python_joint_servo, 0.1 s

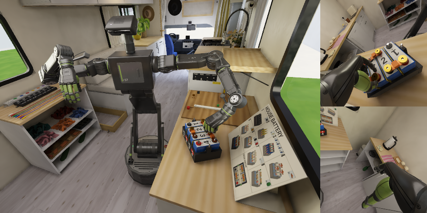R joints 86 63 -46 129 -92 95 -139, 381 -210 382, 0 -1 -100, 92 39 0, 96, tips 15 -12 123, 21 106 124, 4 106 125, -13 107 122, -28 104 102. L joints -53 104 24 75 148 -68 -104, 388 486 133, -1 0 -100, -22 98 0, 13, tips 9 -27 124, 21 -67 125, 7 -44 69, -10 -40 62, -21 -40 56. Torso joints 458. Base. Camera 1005 282 726, -82 -10 -56, -7 100 -7
right.servo_j([1.498, 1.092, -0.809, 2.253, -1.600, 1.660, -2.428])
right.gripper.move(0.096)
right.move_thumb(0.015, -0.012, 0.123)
right.move_index(0.021, 0.106, 0.124)
right.move_middle(0.004, 0.106, 0.125)
right.move_ring(-0.013, 0.107, 0.122)
right.move_little(-0.028, 0.104, 0.102)
left.servo_j([-0.933, 1.822, 0.424, 1.303, 2.581, -1.190, -1.818])
left.gripper.move(0.013)
left.move_thumb(0.009, -0.027, 0.124)
left.move_index(0.021, -0.067, 0.125)
left.move_middle(0.007, -0.044, 0.069)
left.move_ring(-0.010, -0.040, 0.062)
left.move_little(-0.021, -0.040, 0.056)
torso.move(0.458)
base.move(0.000, 0.000, 0.000)

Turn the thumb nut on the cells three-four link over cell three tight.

left.servo_j([-0.934, 1.823, 0.424, 1.302, 2.582, -1.190, -1.819])
left.gripper.move(0.009)
left.move_thumb(0.015, -0.033, 0.123)
left.move_index(0.016, -0.061, 0.124)
left.move_middle(0.007, -0.045, 0.068)
